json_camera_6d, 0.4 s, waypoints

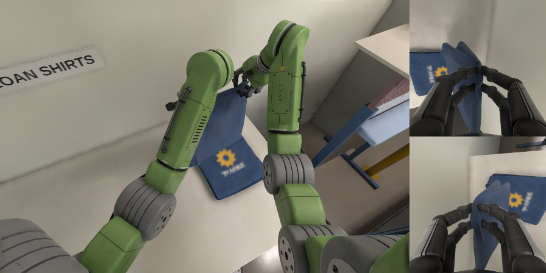R 132 -176 698, -24 17 96, 45 89 -5, 2, tips 18 -11 145, 18 7 143, -18 10 144, -18 -10 145. L -47 -89 637, -23 17 96, -45 -89 4, 0, tips 19 10 145, 18 -6 143, -18 -8 144, -18 9 145. Base. Head 0 56. Camera 874, 0 -56 -83
{"right": {"position": [0.132, -0.176, 0.698], "rotation": [0.861, -0.420, 0.286, 0.450, 0.892, -0.046], "gripper": 0.002, "thumb": [0.018, -0.011, 0.145], "index": [0.018, 0.007, 0.143], "middle": [-0.018, 0.010, 0.144], "ring": [-0.018, -0.010, 0.145]}, "left": {"position": [-0.047, -0.089, 0.637], "rotation": [-0.863, 0.419, -0.282, -0.448, -0.893, 0.045], "gripper": 0.000, "thumb": [0.019, 0.010, 0.145], "index": [0.018, -0.006, 0.143], "middle": [-0.018, -0.008, 0.144], "ring": [-0.018, 0.009, 0.145]}, "base": [0.000, 0.000, 0.000], "head": [0.001, 0.970]}

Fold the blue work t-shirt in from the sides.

{"right": {"position": [0.080, -0.178, 0.675], "rotation": [0.835, -0.453, 0.312, 0.480, 0.877, -0.009], "gripper": 0.000, "thumb": [0.019, 0.011, 0.134], "index": [0.018, -0.020, 0.126], "middle": [-0.018, -0.021, 0.126], "ring": [-0.018, 0.022, 0.125]}, "left": {"position": [-0.093, -0.084, 0.610], "rotation": [-0.838, 0.451, -0.307, -0.478, -0.878, 0.013], "gripper": 0.000, "thumb": [0.019, -0.012, 0.133], "index": [0.018, 0.022, 0.126], "middle": [-0.018, 0.022, 0.125], "ring": [-0.018, -0.021, 0.126]}, "base": [0.000, 0.000, 0.000], "head": [-0.001, 0.970]}
